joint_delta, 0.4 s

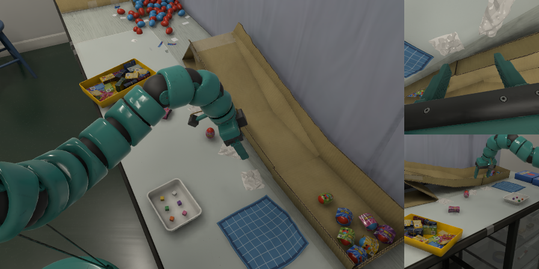R joints -7 11 -18 21 -48 -32 28, 699 -17 100, 40 -16 -90, 36 93 0, 72. Torso joints 730. Camera 349 -479 732, 31 62 -72, 89 -45 -1

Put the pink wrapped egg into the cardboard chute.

R419515492469437501718500
